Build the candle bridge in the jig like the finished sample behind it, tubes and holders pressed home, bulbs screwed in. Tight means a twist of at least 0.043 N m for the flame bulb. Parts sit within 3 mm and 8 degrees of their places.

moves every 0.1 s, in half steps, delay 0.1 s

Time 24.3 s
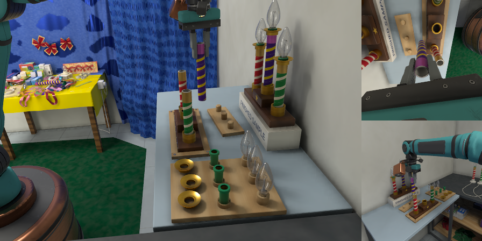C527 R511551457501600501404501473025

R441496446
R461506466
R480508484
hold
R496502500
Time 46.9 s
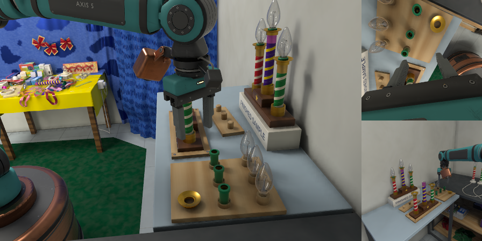C527 R504574380500600501420501440063

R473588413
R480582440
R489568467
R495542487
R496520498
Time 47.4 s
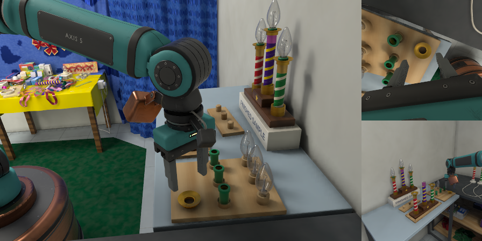C527 R500591363500600501420501440063

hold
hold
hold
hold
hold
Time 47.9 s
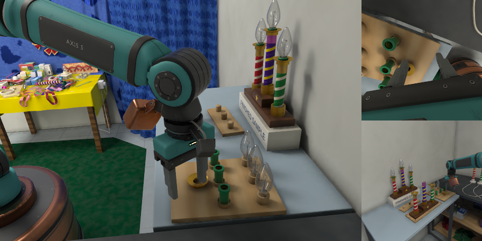C527 R499594362500600500420501440063

R499486506
R503472514500498500500
R509462533500496500500
R517462550500492500500
R520472562500490500500
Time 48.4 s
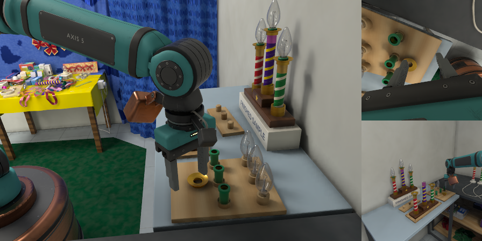C527 R501589365500600501420501439063

R522486565500488500500
R518506556500490500500
R514522544500492500500
R507536529500494500500
R502540516
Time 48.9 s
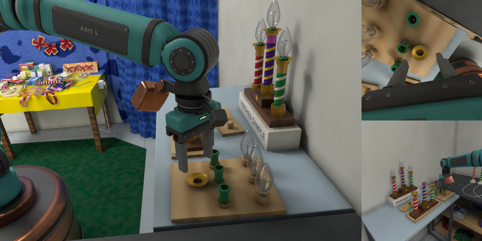C527 R505589376500600500425500434063

R499532508
R500516504500498500500
hold
R498500502
hold
hold
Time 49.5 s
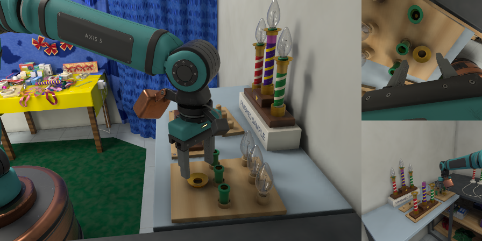C527 R505594377500600500426500433063

R498516502
R498534500500500500497
R498548500
R498548502
R498536502
R498524502
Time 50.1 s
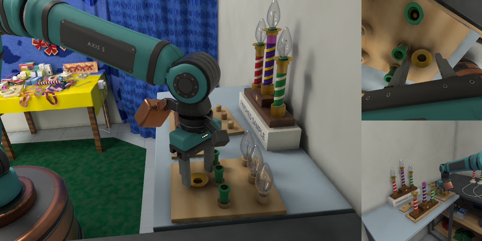C527 R505600377500600501426500433060

hold
R498506502498500500497
hold
hold
R498498502500500500497
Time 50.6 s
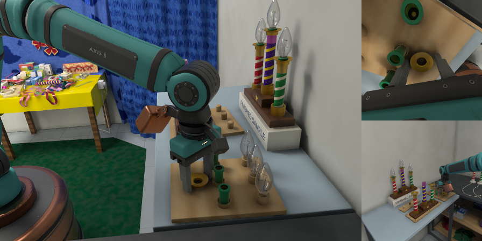C527 R505603377500600500426500433057

hold
R498498502500500498497
hold
R498500502500500500497
hold
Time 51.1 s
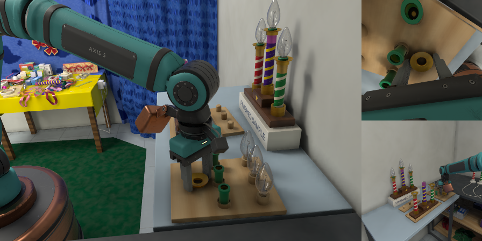C527 R505603377500600500426500433051

R500500502500500500497
hold
hold
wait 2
R498482500
R498460500
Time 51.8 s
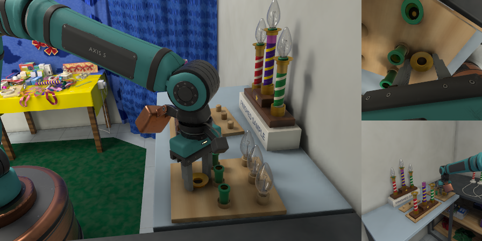C527 R505603377500600500426500433048

R498424502
R498398502
R497376506
R497368510
R498366522
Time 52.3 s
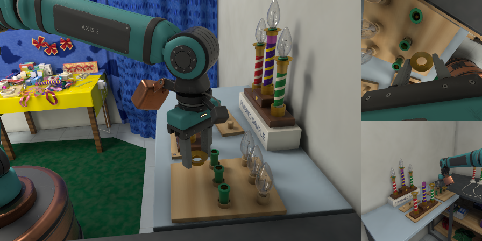C527 R505585377500600500426500433048

R496370538
R494380562
R491392584
R490410601
R490426616
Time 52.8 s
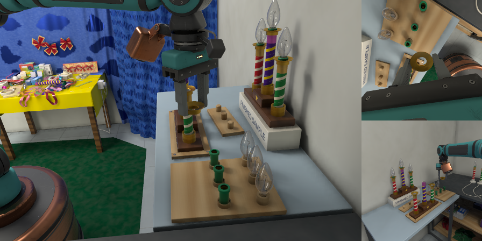C527 R504559388500600500426500433048

R489438626
R488448632
R486450631
R486450631
R486452631
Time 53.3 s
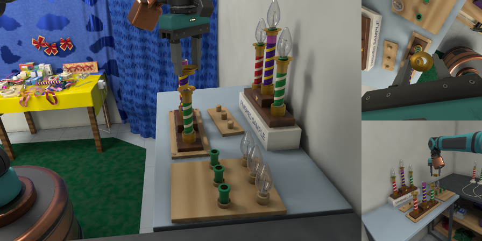C527 R502547414500600500426500433048

R488452632
R489458626
R490464616
R491480588
R492496559
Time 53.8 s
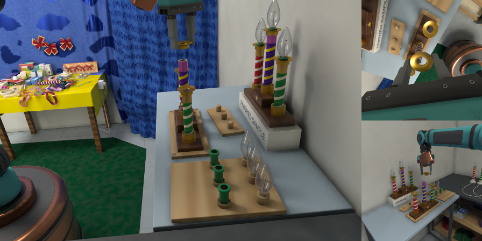C527 R500538440500600500426500433048

R495506530
hold
hold
hold
R498514504
R496530504
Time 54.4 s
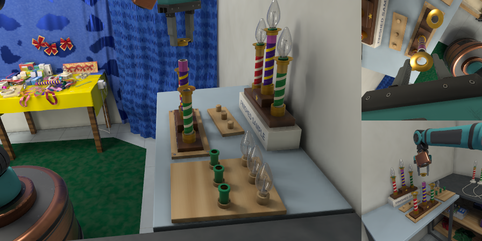C527 R500538445500600500426500433048

R496544504
R496548504
R498544502
R498536502
R498526502
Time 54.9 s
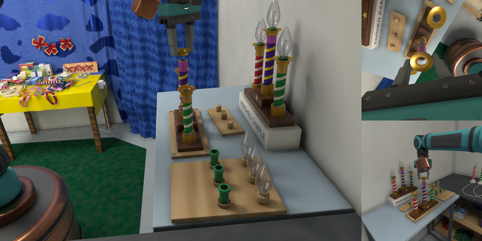C527 R500546445500600500426500433048

R498520502
R498516502
R498512502
hold
hold
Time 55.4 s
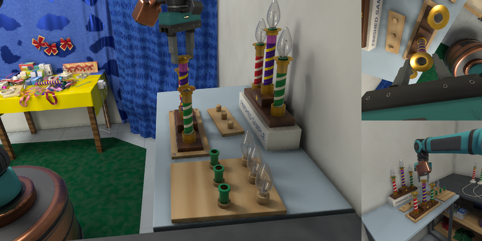C527 R500550445500600500426500433048

hold
R498502502500500500515
hold
hold
hold
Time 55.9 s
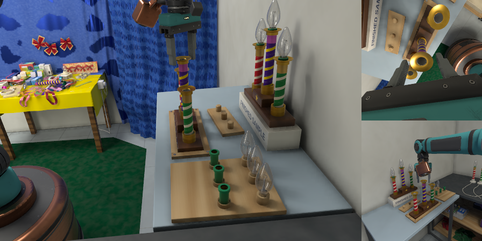C527 R500551445500600500426500433063

R498496502
R498484502500506500500
R500466498500512500500
R503450488500526500500
R507444473500540500500
R513458453500552500500
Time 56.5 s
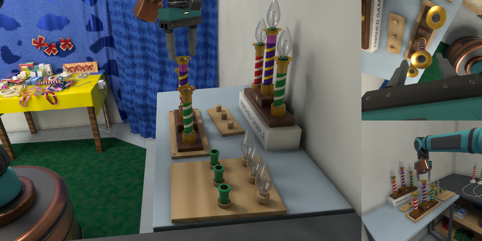C527 R500546444500600500422500437063

R519480434500562500500
R525510414500576500500
R530534401498590500497
R531552395498598500500
R531562393498600500497
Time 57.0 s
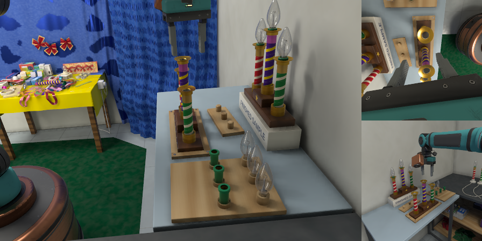C527 R504543430500600501402500481060

R531564393498596498500
R531568395498586498497
R528576400500560498500
R526584408500534500497
R522596422
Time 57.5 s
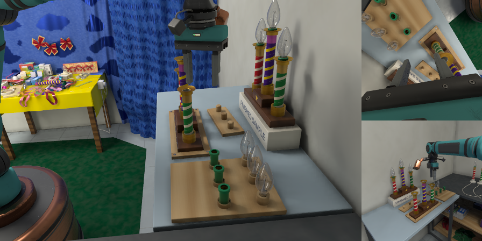C527 R511557407500600500410500544054

R519604436498504500497
R513610453
R507610467498500498497
R504592482
R501570492500500500497
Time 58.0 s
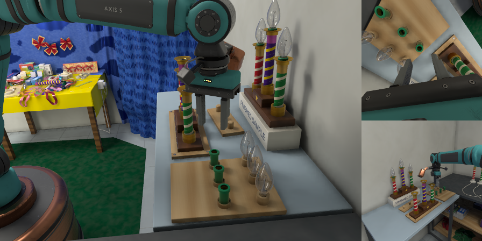C527 R516578394500600500413500550045

R498542500500500500500
hold
R498506502
hold
hold
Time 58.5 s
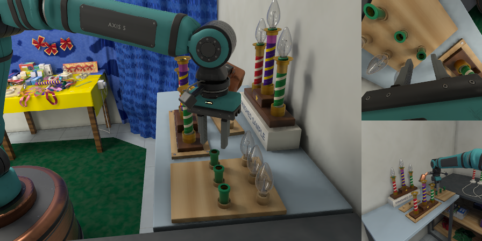C527 R516588393500600500413500550042

R500510502
R500522502500500500492
R500530502
R498532502
R498524502
R498518502
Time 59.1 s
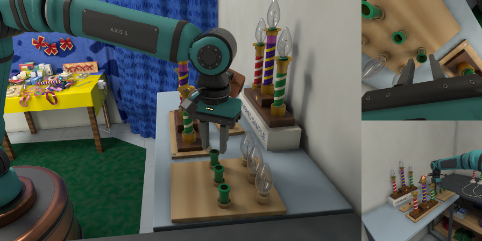C527 R516592393500600500413500550034

hold
hold
hold
R498500502500500500466
hold
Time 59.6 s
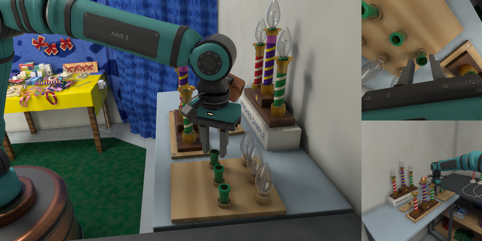C527 R516594393500600500413500550034

hold
hold
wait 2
R498482502
R498460502
R498426502
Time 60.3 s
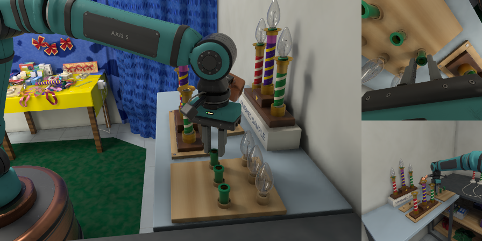C527 R516593393500600500413500550025

R498398502
R498378502
R498368504
R497366512
R493366525
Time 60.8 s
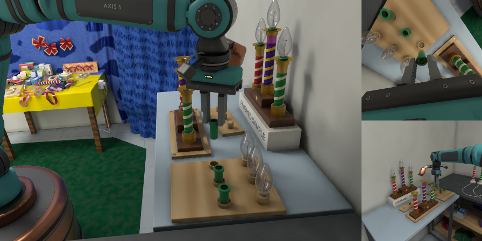C527 R516570393500600500413500550025

R487374547
R481386568
R476404592
R473422608
R470440620
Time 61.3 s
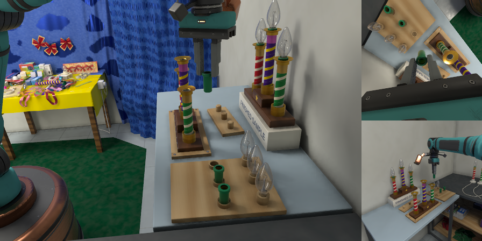C527 R513546405500600500413500550025

R467450625
R467458629
R468460631
R468462631
R466462631
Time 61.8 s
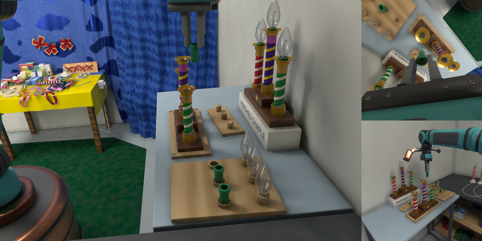C527 R507536431500600500413500550025

R466468631
R467476629
R469500622
R473528610
R477562584
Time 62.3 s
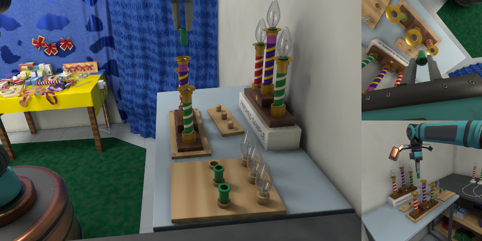C527 R501532457500600500413500550025

R484582561
R488584535
R494572517
R495544508
hold
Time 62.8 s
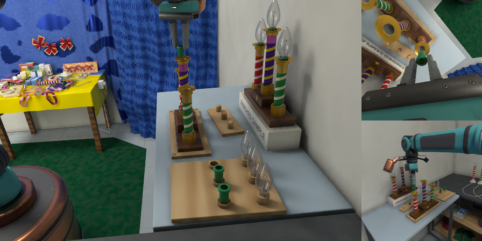C527 R498547467500600500413499550025

hold
hold
R498512502
R498522502
R498530504
R498530504
